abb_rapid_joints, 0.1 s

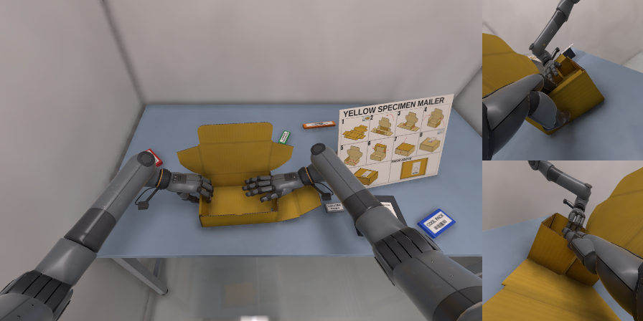R joints 31 21 -22 54 91 -79 -85, 531 -102 788, -16 37 -91, 6 93 37, 28, tips 58 103 74, 33 143 96, 6 153 102, -22 145 95. L joints 17 29 -19 81 88 -71 -79, 520 132 819, 3 -34 -94, -8 94 -35, 15, tips 17 -35 122, 25 -67 124, 6 -67 124, -14 -67 121. Torso joints 742. Base. Head 0 50. Camera 124 1 1493, 64 0 -76, 0 -100 0
T_ROB_R: MoveAbsJ [31.4,20.5,-21.6,54.0,91.4,-79.2,-85.1], vmax, fine, tool0;
T_ROB_R: g_MoveTo 28.2;
T_ROB_R: Set_thumb [58.2,103.1,74.2];
T_ROB_R: Set_index [33.4,142.9,96.1];
T_ROB_R: Set_middle [5.6,152.8,101.6];
T_ROB_R: Set_ring [-22.0,145.4,95.1];
T_ROB_L: MoveAbsJ [16.8,28.6,-18.9,81.3,87.8,-71.3,-78.7], vmax, fine, tool0;
T_ROB_L: g_MoveTo 15.3;
T_ROB_L: Set_thumb [17.1,-35.0,122.0];
T_ROB_L: Set_index [25.3,-66.7,123.9];
T_ROB_L: Set_middle [5.6,-67.0,124.0];
T_ROB_L: Set_ring [-14.3,-66.7,120.9];
Set_torso [742.2];
Set_base [0.0,0.0,0.0];
Set_head [0.1,50.0];

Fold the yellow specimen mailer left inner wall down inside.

T_ROB_R: MoveAbsJ [32.4,19.7,-21.5,50.6,91.4,-78.7,-86.9], vmax, fine, tool0;
T_ROB_R: g_MoveTo 28.9;
T_ROB_R: Set_thumb [58.2,102.4,74.6];
T_ROB_R: Set_index [33.2,142.9,96.1];
T_ROB_R: Set_middle [5.6,152.7,101.7];
T_ROB_R: Set_ring [-20.0,143.5,97.7];
T_ROB_L: MoveAbsJ [17.3,28.5,-19.3,80.0,87.5,-71.4,-79.3], vmax, fine, tool0;
T_ROB_L: g_MoveTo 20.4;
T_ROB_L: Set_thumb [17.2,-28.9,123.2];
T_ROB_L: Set_index [25.1,-68.0,124.1];
T_ROB_L: Set_middle [5.6,-63.0,125.0];
T_ROB_L: Set_ring [-14.3,-67.7,120.9];
